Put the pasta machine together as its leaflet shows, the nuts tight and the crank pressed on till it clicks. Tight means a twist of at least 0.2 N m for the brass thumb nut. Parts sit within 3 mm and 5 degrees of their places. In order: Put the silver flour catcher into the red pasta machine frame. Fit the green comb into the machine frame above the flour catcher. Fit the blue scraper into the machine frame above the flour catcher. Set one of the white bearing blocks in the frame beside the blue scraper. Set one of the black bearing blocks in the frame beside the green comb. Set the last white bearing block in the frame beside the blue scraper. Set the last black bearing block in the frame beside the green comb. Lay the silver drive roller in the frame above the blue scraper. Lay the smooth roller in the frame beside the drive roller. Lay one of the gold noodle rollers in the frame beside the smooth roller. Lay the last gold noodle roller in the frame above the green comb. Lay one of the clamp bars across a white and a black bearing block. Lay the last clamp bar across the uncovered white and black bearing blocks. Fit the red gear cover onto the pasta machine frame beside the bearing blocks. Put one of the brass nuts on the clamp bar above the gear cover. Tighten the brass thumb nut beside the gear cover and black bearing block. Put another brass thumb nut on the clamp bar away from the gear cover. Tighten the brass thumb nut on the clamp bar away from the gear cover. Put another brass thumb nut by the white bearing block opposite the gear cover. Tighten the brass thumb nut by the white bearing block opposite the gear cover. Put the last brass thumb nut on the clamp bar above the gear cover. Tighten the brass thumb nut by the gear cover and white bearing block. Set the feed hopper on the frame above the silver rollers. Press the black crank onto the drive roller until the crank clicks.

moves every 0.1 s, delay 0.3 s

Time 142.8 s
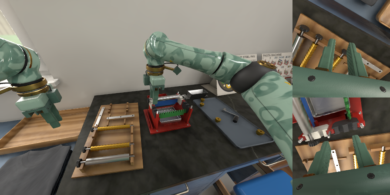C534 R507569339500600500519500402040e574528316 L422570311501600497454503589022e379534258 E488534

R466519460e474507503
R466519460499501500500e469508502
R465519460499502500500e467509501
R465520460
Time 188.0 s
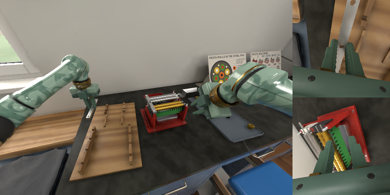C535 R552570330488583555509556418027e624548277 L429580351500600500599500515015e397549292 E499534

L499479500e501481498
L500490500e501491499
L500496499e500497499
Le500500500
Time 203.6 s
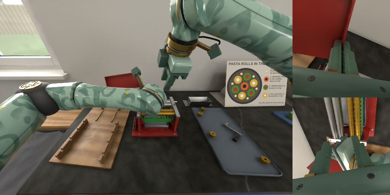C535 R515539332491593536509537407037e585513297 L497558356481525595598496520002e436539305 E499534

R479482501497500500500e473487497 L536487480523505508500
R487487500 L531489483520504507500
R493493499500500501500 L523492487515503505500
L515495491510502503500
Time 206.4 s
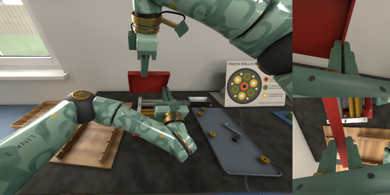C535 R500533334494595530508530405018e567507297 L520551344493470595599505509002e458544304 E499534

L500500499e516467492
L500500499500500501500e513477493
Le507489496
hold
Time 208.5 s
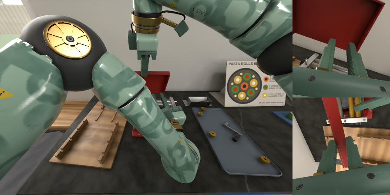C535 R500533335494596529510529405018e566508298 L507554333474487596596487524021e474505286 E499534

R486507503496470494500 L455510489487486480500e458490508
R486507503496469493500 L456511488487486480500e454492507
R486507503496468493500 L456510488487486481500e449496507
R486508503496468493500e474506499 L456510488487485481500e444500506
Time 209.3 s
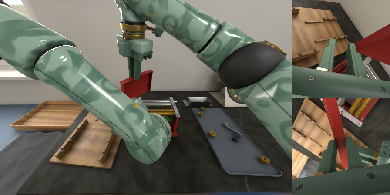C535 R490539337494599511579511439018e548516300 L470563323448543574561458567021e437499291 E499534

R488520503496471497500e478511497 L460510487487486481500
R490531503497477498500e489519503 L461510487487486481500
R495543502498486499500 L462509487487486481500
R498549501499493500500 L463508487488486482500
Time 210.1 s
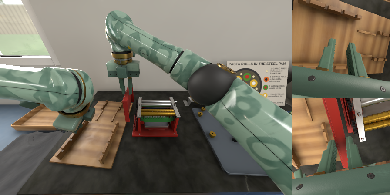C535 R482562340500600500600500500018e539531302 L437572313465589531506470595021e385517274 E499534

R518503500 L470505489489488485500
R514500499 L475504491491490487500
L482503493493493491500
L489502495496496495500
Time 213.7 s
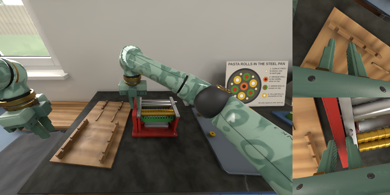C534 R489577341501600498600499501018e548541305 L415576305500600500473500596021e368532252 E499534

hold
R500500501500500500514
R501500501500500500509
hold
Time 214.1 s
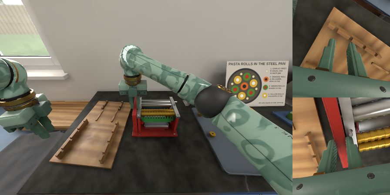C534 R489577341501600498600499501018e548541306 L415576305500600500473500596021e368532252 E499534

R500493499
R500483499500500500513
R508477501500503500500
R521477503500509500500
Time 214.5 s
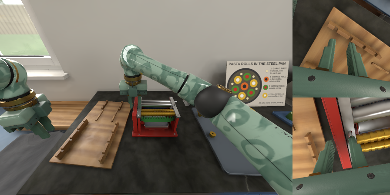C535 R489577341501600498600499501027e548541305 L415576305500600500473500596021e368532252 E499534

R534484505500514500500
R541493507500517500500
R545500508500519500500
R546501508500520500500
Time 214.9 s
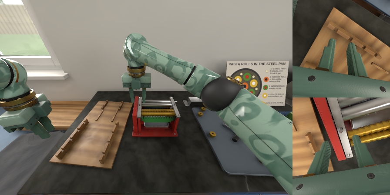C534 R499568343500600498599499487040e554534306 L415576305500600500473500596021e368532252 E499534

R547501507500520500500
R546501507500520500500
R546501508500520499500
R546501508500520499500
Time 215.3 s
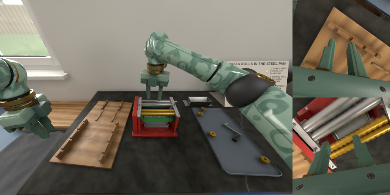C535 R516568346500600499593500463040e572533305 L415576305500600500473500596021e368532252 E499534

R546503508500520500500
R546505508500519500500
R546509508500519500500
R546514508500520500500
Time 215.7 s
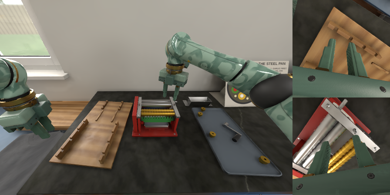C534 R535569349500600499578500437040e586533302 L415576305500600500473500596021e368532252 E499534

R546521507500520500500
R545527507500519500500
R545532508500519499500
R545534508500519499500
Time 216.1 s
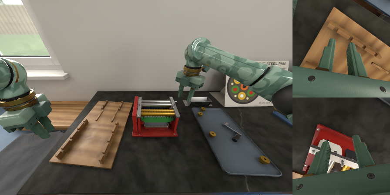C534 R554575353499600499557500418040e598536298 L415576305500600500473500596021e368532252 E499534

R541532507500518500500
R537529506500516500500
R529523505501512500500
R521516504501509500500
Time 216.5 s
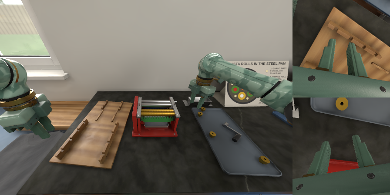C535 R573589356500600499532499405040e606544293 L415576305500600500473500596021e368532252 E499534

R512508502
R504503500500502499500
hold
hold
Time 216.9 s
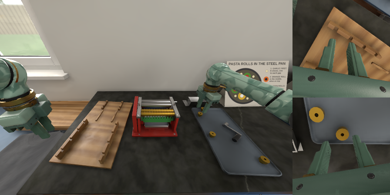C535 R582597358499600499519499402040e609548291 L415576305500600500473500596021e368532252 E499534

hold
R501508498
R501517497
R501520498
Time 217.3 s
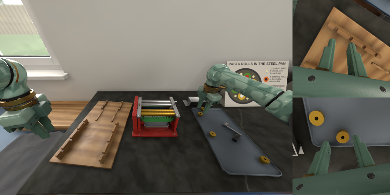C534 R582597358500600499518499402040e609548291 L415576305500600500473500596021e368532252 E499534

R500516499
R500509499
hold
hold
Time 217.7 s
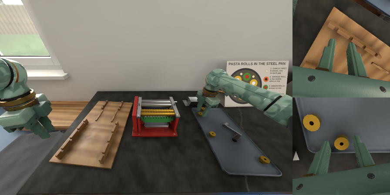C535 R582605357500600499518499402040e610551290 L415576305500600500473500596021e368532252 E499534

R500499500500499500460
hold
hold
hold
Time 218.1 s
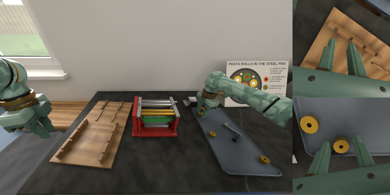C534 R583605357500600499519499402039e610552290 L415576305500600500473500596021e368532252 E499534

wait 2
R500489499
R498478499500499500500
R491468496500493500500
R482465493500484500500
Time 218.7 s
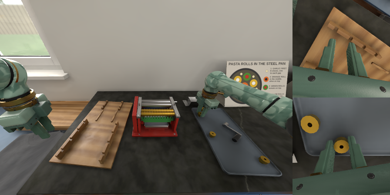C535 R582604357500600499519499402025e610551290 L415576305500600500473500596021e368532252 E499534

R473466490500475500500
R466470488500470500500
R463472488500468501500
R463472488499467501500
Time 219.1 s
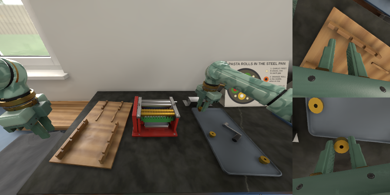C534 R574589354500600500544500410025e609545291 L415576305500600500473500596021e368532252 E499534

R463472487499467500500
R463473487500467500500
R463472487500467500500
R463473487500467500500
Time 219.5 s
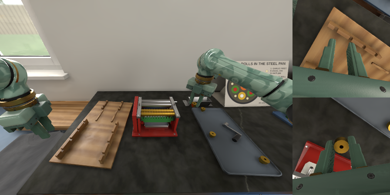C535 R560579350500600499577500436025e604540295 L415576305500600500473500596021e368532252 E499534

R463479487500467500500
R463486487500467500500
R464493488500467500500
R464497488500467501500e479496508
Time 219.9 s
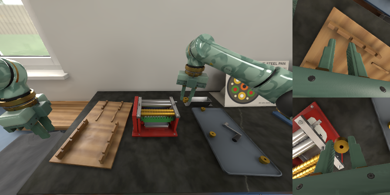C534 R545568345500600499598500480025e596535299 L415576305500600500473500596021e368532252 E499534

R464501488500467501500e480497507
R463501487500467500500e477500507
R463502487500467500500e476502507
R463502488500467501500e476503506
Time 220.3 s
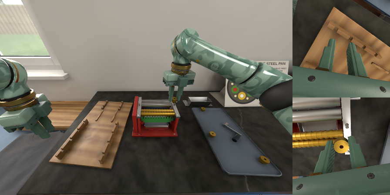C534 R530567340500600499596500528025e587534302 L415576305500600500473500596021e368532252 E499534

R464503488500468501500e474503506
R464502488501468500500e472502505
R464502487501467500500e471504504
R464501487500467501500e471502503
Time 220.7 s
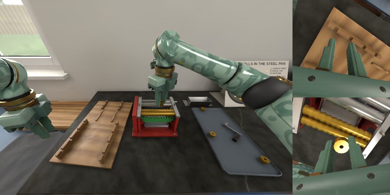C535 R512568334500600499568501574025e576535305 L415576305500600500473500596021e368532252 E499534

R467501488500470501500e473503502
R472503491501475500500e476506501
R481507494501484500500
R490510496500492501500
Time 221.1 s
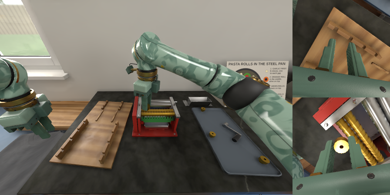C534 R499568330500600499533501595025e564536306 L415576305500600500473500596021e368532252 E499534

R497507498500496501500
R500502499500499500500
hold
hold
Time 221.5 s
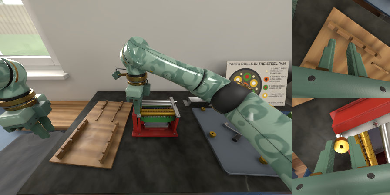C535 R494572328499600500516501599025e559539306 L415576305500600500473500596021e368532252 E499534

hold
R501500500
hold
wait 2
R500500500
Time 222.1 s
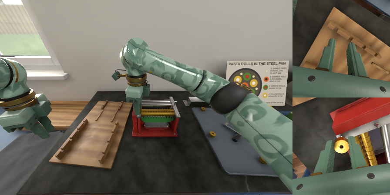C534 R494572328500600499517501599025e559539307 L415576305500600500473500596021e368532252 E499534

R499502500500499500500
R498504500
R499505500
R500504500500500499500
R500499499500500500500
R500499500
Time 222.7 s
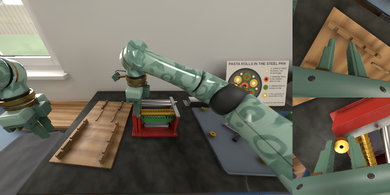C534 R493573328500600499516501599025e558541307 L415576305500600500473500596021e368532252 E499534

hold
hold
hold
hold
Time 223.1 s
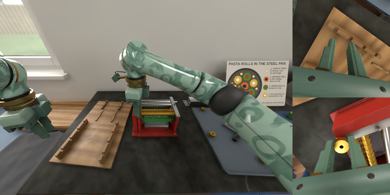C534 R493573328500600499516501599025e558541307 L415576305500600500473500596021e368532252 E499534

R501500500500515500500
R501500500500532500500
R501500500500544499500
R500500500500550499500
R500500499500554500500
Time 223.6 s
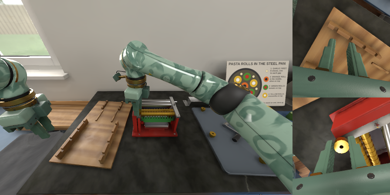C534 R493574328499600499544501590025e559538307 L415576305500600500473500596021e368532252 E499534

R500500499500554500500
R500500499499554500500
R499500499499554500500
R499500499500554500500
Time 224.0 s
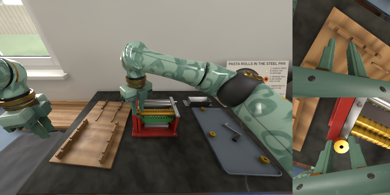C534 R493574328500600500590500543025e561530305 L415576305500600500473500596021e368532252 E499534

R499500499500554500500
R498500499499554500500
R498499499499554500500
R498499499500553500500
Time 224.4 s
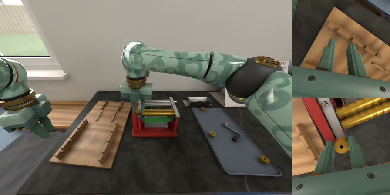C534 R494574329500600499594500466025e561521303 L415576305500600500473500596021e368532252 E499534

R497499499500553500500
R497499500500554500500
R497499500500554501500e491477489
R497499500500554501500e492482491
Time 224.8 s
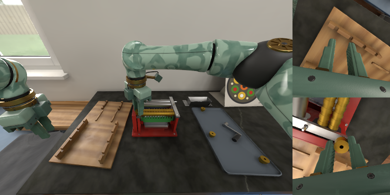C534 R494574328500600499543499410025e560513300 L415576305500600500473500596021e368532252 E499534

R497499501500554500500e497495497
R497499501500554500500e498499499
R497499501501554501500e499501501
R499499501501554501500e501501501
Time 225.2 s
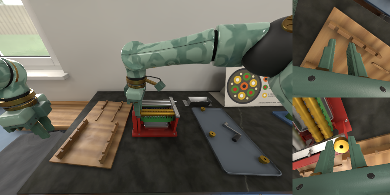C534 R494574328501600499466499406025e558507297 L415576305500600500473500596021e368532252 E499534

R499499500500553501500e501500500
R499499500500553500500e499500500
R499499500500553500500e499500500
R499499500500554501500e499499500
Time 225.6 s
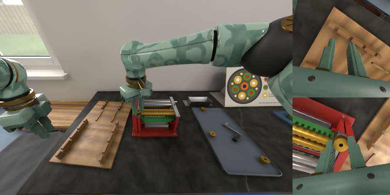C534 R494574328500600499406500467024e558507297 L415576305500600500473500596021e368532252 E499534

R498499500500553501500e500500500
R498499500500547500500e500501500
R498499500500539501500
R498499500500523501500
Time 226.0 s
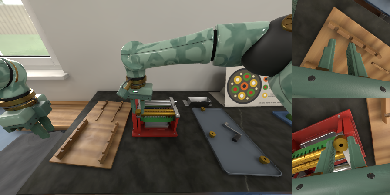C534 R494574328500600499406501533024e557507297 L415576305500600500473500596021e368532252 E499534

hold
hold
hold
R500500500500500500500
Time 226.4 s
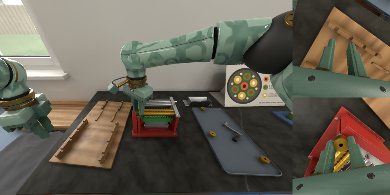C534 R494574328500600499424501566024e557505296 L415576305500600500473500596021e368532252 E499534

hold
hold
hold
R500500500500500500500
hold
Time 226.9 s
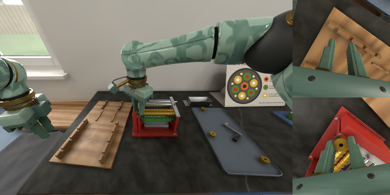C534 R494574328500600499425501566024e557505296 L415576305500600500473500596021e368532252 E499534

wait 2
R499500500501483500514
R498500500501466500511
R498500500500454500500
R498500499500448500500
R498500499500445501500
